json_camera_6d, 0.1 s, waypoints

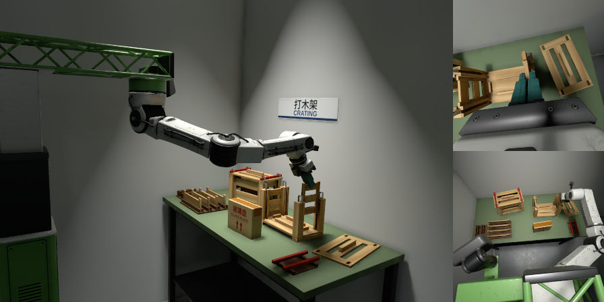R 353 140 1376, 45 80 40, 52 13 -84, 7. Base. Camera 1355, 3 -99 -14
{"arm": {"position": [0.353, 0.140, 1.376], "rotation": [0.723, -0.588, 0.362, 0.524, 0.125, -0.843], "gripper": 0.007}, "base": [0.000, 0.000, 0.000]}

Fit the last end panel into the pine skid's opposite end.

{"arm": {"position": [0.353, 0.161, 1.379], "rotation": [0.728, -0.578, 0.368, 0.528, 0.130, -0.839], "gripper": 0.000}, "base": [0.000, 0.001, 0.000]}
